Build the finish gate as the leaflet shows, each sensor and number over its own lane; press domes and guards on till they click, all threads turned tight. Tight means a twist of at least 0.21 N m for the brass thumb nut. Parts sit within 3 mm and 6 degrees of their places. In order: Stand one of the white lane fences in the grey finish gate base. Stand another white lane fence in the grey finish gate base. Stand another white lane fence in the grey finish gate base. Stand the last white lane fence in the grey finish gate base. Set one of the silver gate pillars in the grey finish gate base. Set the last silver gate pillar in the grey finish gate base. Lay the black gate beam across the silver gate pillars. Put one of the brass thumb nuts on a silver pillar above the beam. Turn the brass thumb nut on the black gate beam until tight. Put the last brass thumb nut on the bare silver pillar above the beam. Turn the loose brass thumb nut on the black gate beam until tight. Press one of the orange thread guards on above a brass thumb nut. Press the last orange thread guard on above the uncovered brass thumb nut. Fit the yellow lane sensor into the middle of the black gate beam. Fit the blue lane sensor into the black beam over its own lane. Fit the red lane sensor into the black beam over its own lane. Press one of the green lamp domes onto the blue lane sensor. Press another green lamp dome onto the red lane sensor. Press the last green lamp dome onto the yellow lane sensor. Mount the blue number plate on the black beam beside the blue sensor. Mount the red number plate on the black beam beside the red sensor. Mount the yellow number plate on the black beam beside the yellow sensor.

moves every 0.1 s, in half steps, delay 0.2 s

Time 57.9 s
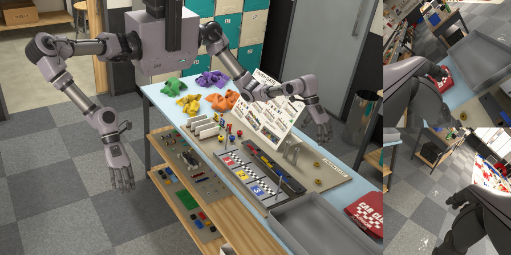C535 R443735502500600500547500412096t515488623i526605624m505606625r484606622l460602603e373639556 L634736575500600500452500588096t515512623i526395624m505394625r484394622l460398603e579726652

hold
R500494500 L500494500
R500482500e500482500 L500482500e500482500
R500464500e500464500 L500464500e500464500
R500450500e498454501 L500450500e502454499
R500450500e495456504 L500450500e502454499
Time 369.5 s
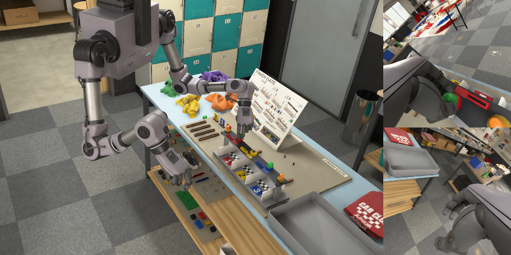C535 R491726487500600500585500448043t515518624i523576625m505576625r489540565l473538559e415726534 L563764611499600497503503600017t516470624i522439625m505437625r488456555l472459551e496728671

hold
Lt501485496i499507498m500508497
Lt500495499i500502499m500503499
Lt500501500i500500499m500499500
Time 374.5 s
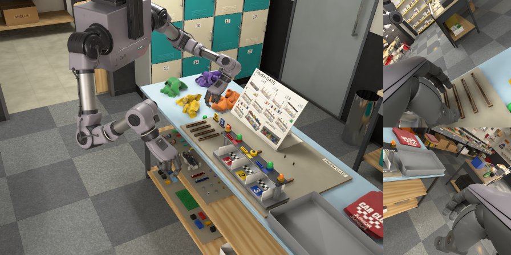C535 R482726504500600500585500448043t515518624i523576625m505576625r489540565l473538559e405726551 L535768697500600499589500546041t515481624i523426626m505425626r489460566l473462560e492696743

L477560575503534500500
L487580540501520502500
L495590512
L500586497
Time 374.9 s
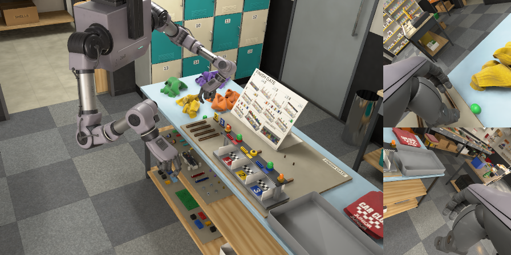C535 R482726505500600500585500448043t515518624i523576625m505576625r489540565l473538559e405726551 L530777712500600500597500524041t515481624i523426626m505425626r489460566l473462560e487701741

L502570496
L502544496
hold
hold
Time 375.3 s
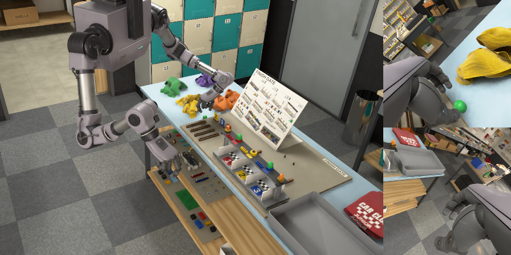C535 R482726504500600500585500448043t515518624i523576625m505576625r489540565l473538559e406726551 L530794712499600499597501523041t515481624i523426626m505425626r489460566l473462560e485713729

hold
L499518498502488499500
L499534498502478499500
L499540496500484500500
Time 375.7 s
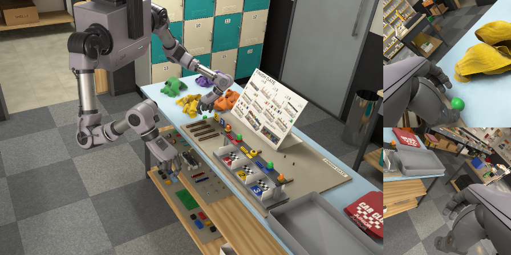C535 R482726504500600500585500448043t515518624i523576625m505576625r489540565l473538559e405726551 L530796712500600500596500526041t515481624i523426626m505425626r489460566l473462560e485713728

L500534497499494498500
L500520497
hold
hold
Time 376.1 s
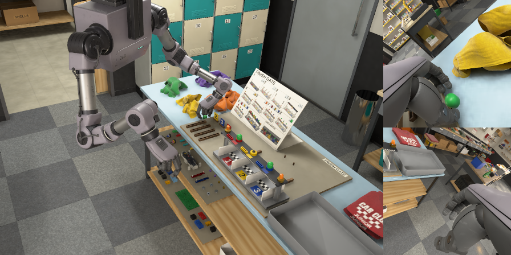C535 R482726504500600500585500448043t515518624i523576625m505576625r489540565l473538559e405726551 L530803712500600500594500533041t515481624i523426626m505425626r489460566l473462560e485716724

L500500500
Lt500498500i500503500m500503500
Lt500494500i499506500m500506500
Lt500491500i499509500m500509500
Lt500490500i499506500
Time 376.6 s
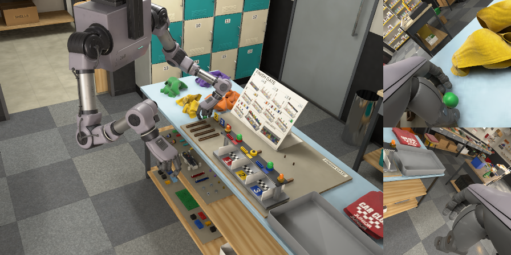C535 R482726504500600500585500448043t515518624i523576625m505576625r489540565l473538559e405726551 L530803712500600500594500533036t515479624i523429626m505428626r489460566l473462560e485716724

Lt500496500i499506500m500506500
Lt500496500i500505500m500505500
Lt501492498i500506499m500505498
Lt503474490i499512495m500511494r500500497l500500498
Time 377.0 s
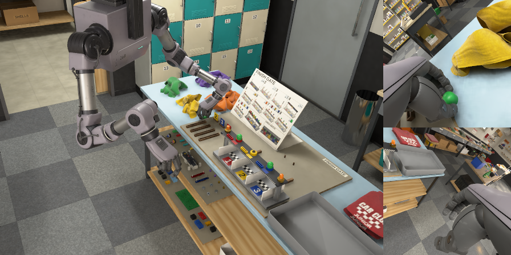C535 R482726504500600500585500448043t515518624i523576625m505576625r489540565l473538559e405726551 L530803712500600500594500533022t515472625i522436626m505436626r489460566l473462560e485716724

L501496502t505461482i499519492m500517491
L501472502t504466485i499517493m500515492r500500497l500500497
L501446502i499518493m500516492r500500497
L501428502t504469485l500500498
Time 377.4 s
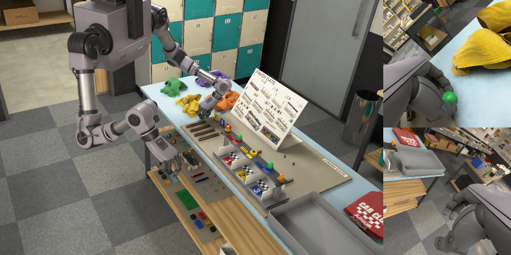C535 R482726504500600500585500448043t515518624i523576625m505576625r489540565l473538559e405726551 L530801712501600500594500533017t515469624i522437625m505437625r489460563l473462557e485715726

L500422500t503470487i499517494m500515493r500500497l500500498
L500418500t503472488i499516494m500514493r500499497l500500498
L500420500t503473489i499515494m500514494l500500498
L500426500t503474490i499515495m500513495r500499497l500499498
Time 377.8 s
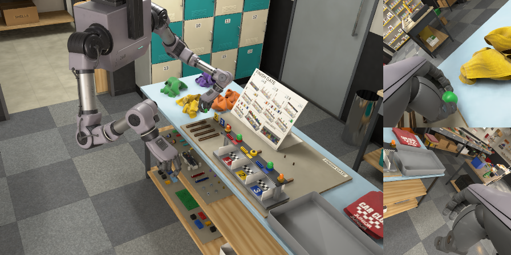C535 R482726504500600500585500448043t515518624i523576625m505576625r489540565l473538559e405726551 L530786712501600500594499533017t515469624i522437625m505437625r489460560l473462555e486703740

L498436501t503475490i499514495r500499498l500499498
L498462501m500513494l500499498
L500486500
Lr500499499l500499499
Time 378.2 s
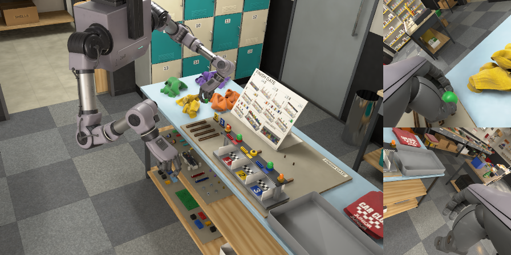C535 R482726505500600500585500448043t515518624i523576625m505576625r489540565l473538559e405726551 L530771712501600501594499533018t515469624i522436625m505436625r488458557l473461552e491687749

hold
Lt503473490i499515495m500514494l500499499
hold
B501497500
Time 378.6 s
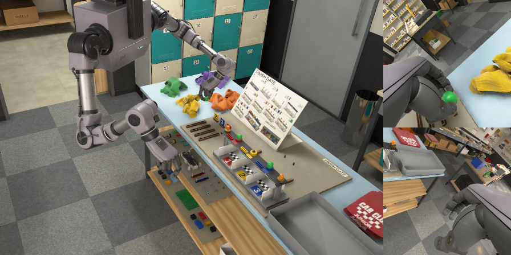C535 R482726504500600500585500448043t515518624i523576625m505576625r489540565l473538559e405726551 L530771712500600500594500533018t515469624i522437625m505436625r488457556l472460551e491687749

B503488500
B507474500
Lt504474490i499514495m500513494 B510461500
B513452499
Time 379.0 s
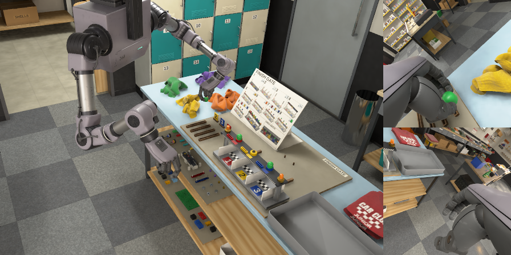C535 R480726497500600500585500448043t515518624i523576625m505576625r489540565l473538559e404726546 L528771705500600500594500533018t515469624i522437625m505436625r488457556l472460551e490687744

B514444499
B515441500
B516440500
B515443499
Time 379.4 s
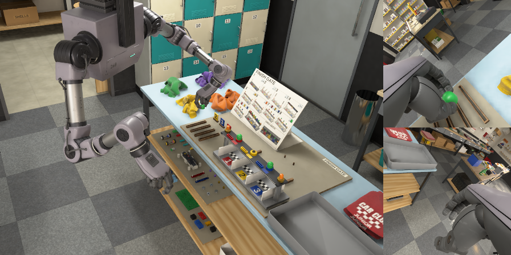C535 R473726477500600500585500448043t515518624i523576625m505576625r489540565l473538559e397726523 L522771684500600500594500533018t515469624i522437625m505437625r488457556l472460551e483687722

B513447499
B511456500
B508467500
B505480500
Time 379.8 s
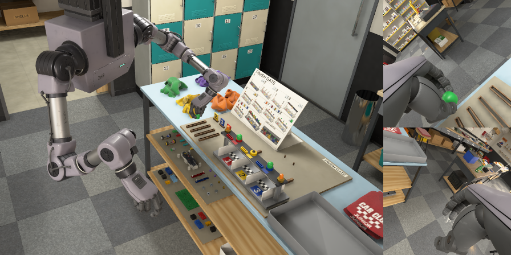C535 R466726454500600500585500447043t515518624i523576625m505576625r489540565l473538559e390726501 L515771661500600500594500533018t515469624i522437625m505437625r488457556l472460551e476687699

hold
hold
hold
hold
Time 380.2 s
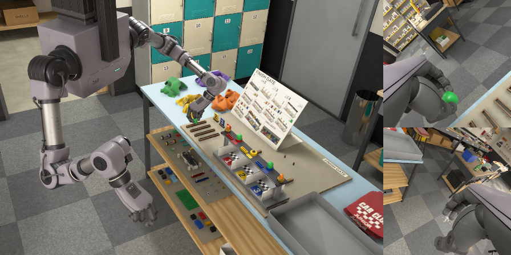C535 R464726449500600500585500447043t515518624i523576625m505576625r489540565l473538559e388726496 L513771657501600500594499533018t515469624i522437625m505437625r488457556l472460551e474687694

hold
hold
L509496468500486500500
L519492433500472500500
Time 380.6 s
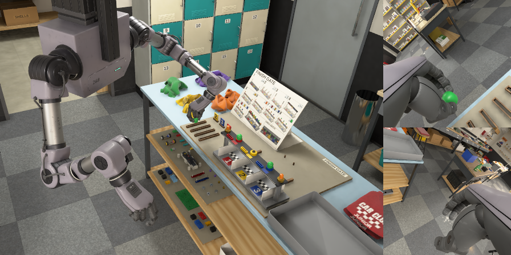C535 R464726450500600500585500447043t515518624i523576625m505576625r489540565l473538559e388726496 L513771657500600500594500533018t515469624i522437625m505437625r488457556l472460551e475687694

L527488408500464503500
L532486396500458503500
L538486391500454500500
L542486395500452500500
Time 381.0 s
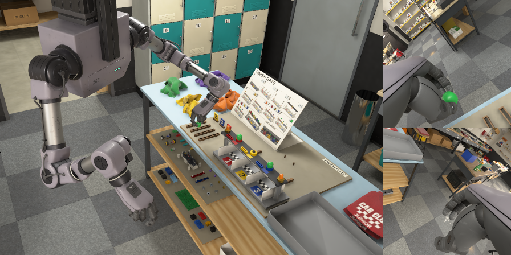C535 R464726449500600500585500447043t515518624i523576625m505576625r489540565l473538559e388726496 L520768636499600500581501559018t515469624i522437625m505437625r488457556l472460551e475698687

L552484398498450501500
L560484404498450501500
L568484410498450501500
L576484414498448501500
